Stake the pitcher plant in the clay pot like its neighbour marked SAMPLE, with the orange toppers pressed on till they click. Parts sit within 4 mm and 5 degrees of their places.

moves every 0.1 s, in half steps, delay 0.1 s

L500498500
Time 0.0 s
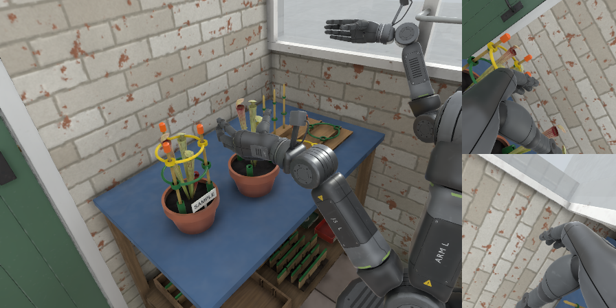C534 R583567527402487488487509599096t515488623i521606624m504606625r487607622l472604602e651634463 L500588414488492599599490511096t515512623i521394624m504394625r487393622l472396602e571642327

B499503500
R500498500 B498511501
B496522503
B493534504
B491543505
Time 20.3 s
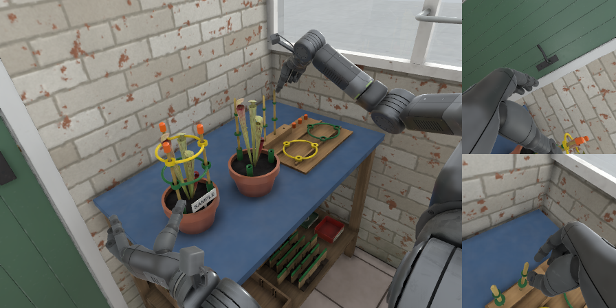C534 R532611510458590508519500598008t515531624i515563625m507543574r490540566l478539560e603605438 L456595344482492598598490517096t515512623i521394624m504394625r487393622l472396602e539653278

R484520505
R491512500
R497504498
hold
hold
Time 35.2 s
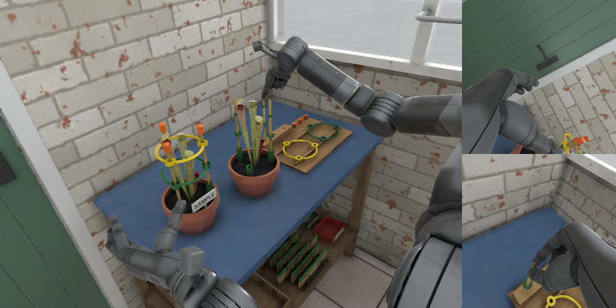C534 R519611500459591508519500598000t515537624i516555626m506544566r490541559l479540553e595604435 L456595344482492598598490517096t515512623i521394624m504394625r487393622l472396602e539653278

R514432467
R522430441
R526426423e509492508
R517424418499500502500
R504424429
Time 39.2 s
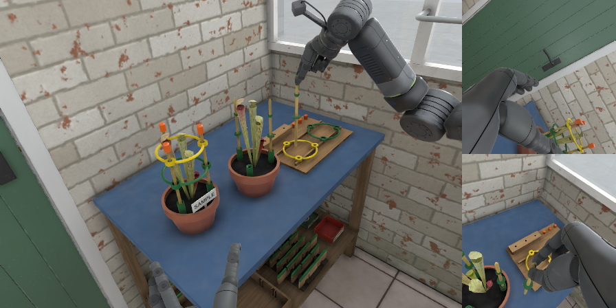C534 R537580446458590507518501598000t515537624i516555626m506545565r490542557l478541552e606593409 L480595319481492598598490518096t515512623i521394624m504394625r487393622l472396602e563653253

R413496426500496500500e461456484
R416500441500496500500e469446489
R423504465500496500500e474446490
R429508487e476450489
R440508505e479456488
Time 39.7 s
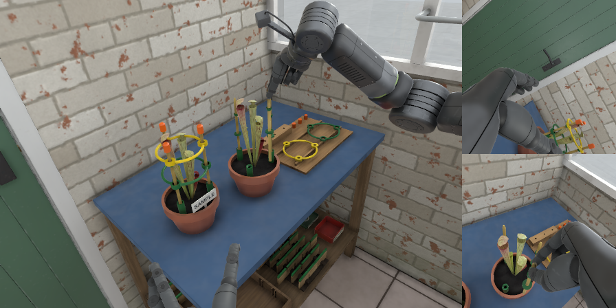C534 R516580430458591506515500599000t515537624i516555626m506545565r490542557l478541552e596583404 L480595319481492598598490518096t515512623i521394624m504394625r487393622l472396602e563653253

R449508513e478466485
R459506516
R468506512
R483502509502498501500
hold
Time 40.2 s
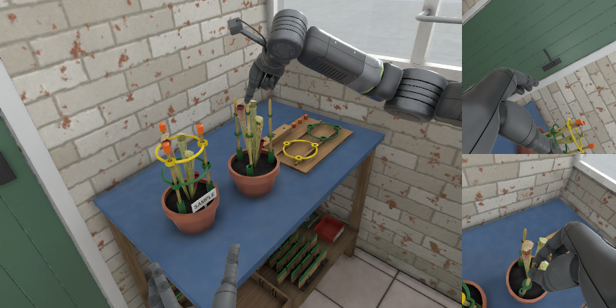C534 R503583432458591506515501599000t515537624i516555626m506545565r490542557l478541552e590575400 L479595319481492598598490518096t515512623i521394624m504394625r487393622l472396602e563653253

hold
R504498500499500502500
hold
R502502501
R503508502
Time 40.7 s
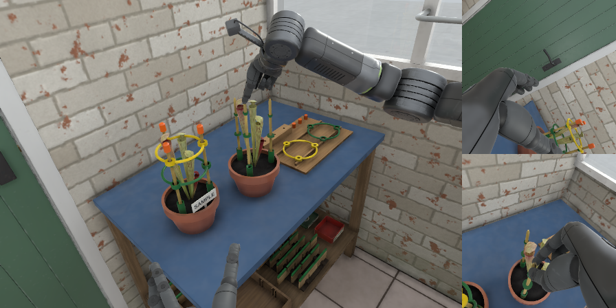C534 R502583433458590506514500599000t515537624i516555626m506545565r490542557l478541552e590575400 L480595319482492598598490518096t515512623i521394624m504394625r487393622l472396602e563653253

R505516503
R505520503501500503500
R503524502
R503528499
R501532498
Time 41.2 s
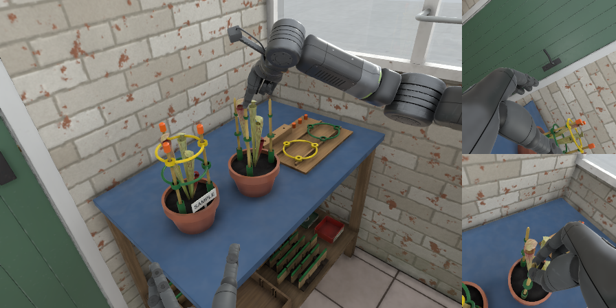C534 R503587433457590506514500599000t515537624i516555626m506545565r490542557l478541552e591579401 L479595319482492598598490518096t515512623i521394624m504394625r487393622l472396602e563653253

R503534499
R503532499t502508498i501494498
R503526499
R503514499
R503506499
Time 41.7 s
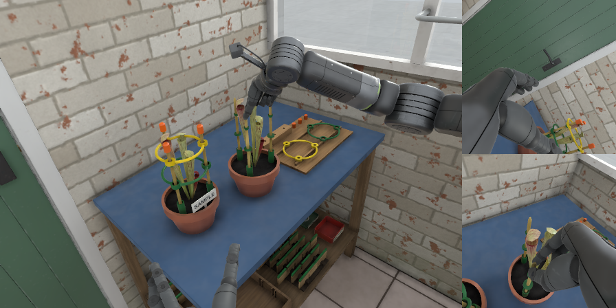C534 R502595433457590506514500599000t516537624i516555626m506545565r490542557l478541552e593584401 L479595319482492598598490518096t515512623i521394624m504394625r487393622l472396602e563653253

hold
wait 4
R504498500
hold
hold
hold
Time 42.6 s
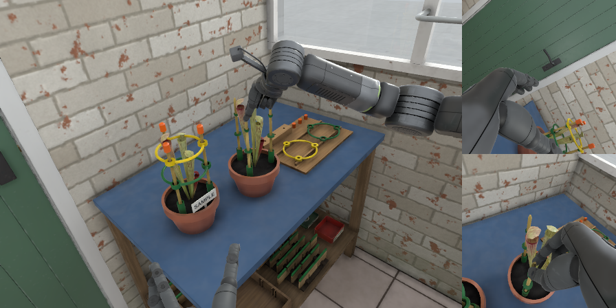C534 R503596433457590506514500599000t516537624i516556626m506545565r490542557l478541552e593585401 L479595319482492598598490518096t515512623i521394624m504394625r487393622l472396602e563653253

Rt500505498i501495498
Rt500502499i500498499
R503496499t500499500i500501500
Rt500499500i500501500
Rt500498500i500502500
Rt500498500i499502500
Rt500496500i499504500
Rt500498500m500499503r500500502l500499502
Rm500498504r500497503l500500503
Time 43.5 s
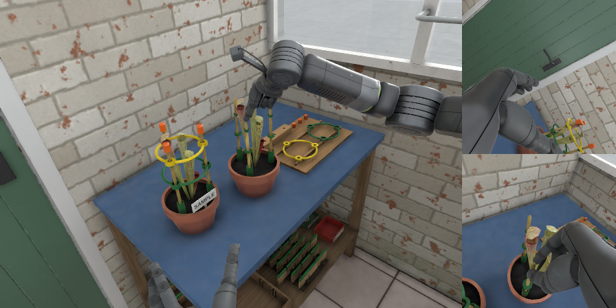C534 R503596433457590506514500599004t515533624i516559626m506545565r490542557l478541552e593585401 L479595319482492598598490518096t515512623i521394624m504394625r487393622l472396602e563653253

Rm500500503r500499506l500499503
Rm500498504
Rm500498504l500500502
R503494499m500499504r500500502l500500502
R503480499r500500502
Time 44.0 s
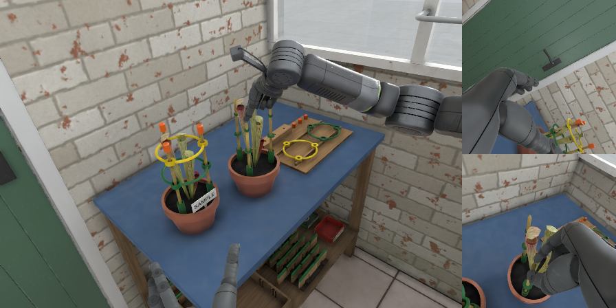C534 R503596433457590506514500599005t515532624i515561626m507542571r490541563l478540556e593585401 L479595319482492598598490518096t515512623i521394624m504394625r487393622l472396602e563653253

R504462500l500500502
R506442501m500501502r500500501
R517432507
R545444521l501499501e526474526
R578470540
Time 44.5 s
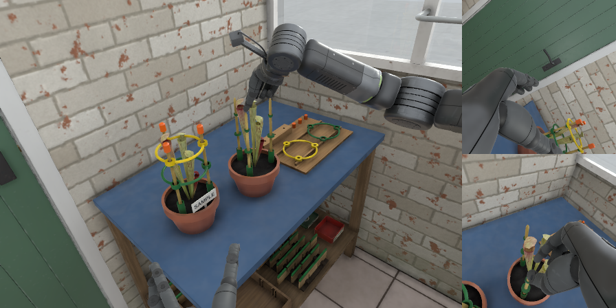C534 R504587434457590506514500599005t515532624i515561626m507543574r490540566l478540559e592579401 L479595319481492598598490518096t515512623i521394624m504394625r487393622l472396602e563653253

R601494553
R610502558
R609506555
R607510554501500498500
R603518554503498495500e593524534
